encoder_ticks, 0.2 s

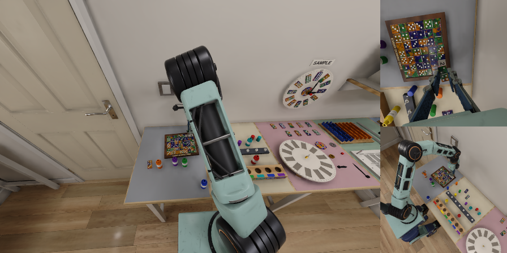R joints -29 41 -27 91 21 53 73, 560 100 918, -1 -1 -100, 98 21 -1, 23. Torso joints 361. Base. Head -3 45. Camera 1 131 1500, 71 -4 -71, -5 -100 0
1714,2518,1745,3088,2292,2650,2880,23,361,0,0,2048,2014,2560

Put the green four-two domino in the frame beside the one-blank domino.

1701,2537,1737,3094,2315,2632,2949,21,362,0,0,2048,2014,2560
